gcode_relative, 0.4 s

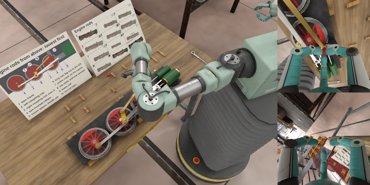R 469 -312 211, 74 35 -58, -53 83 -16, 34, tips 0 -25 133, 22 13 133, -21 12 133. L 254 516 126, 0 0 -100, 81 59 0, 12, tips 0 14 132, 11 -6 132, -13 -7 132. Base. Camera -371 743 1071, 51 -18 -84, -33 -94 0

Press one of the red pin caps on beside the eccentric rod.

T1 G91 G1 X0.0 Y0.0 Z0.0 A0.0 B0.0 C0.0 S34.1
T2 G91 G1 X0.4 Y-1.5 Z-0.3 A0.0 B0.0 C0.0 S0.0
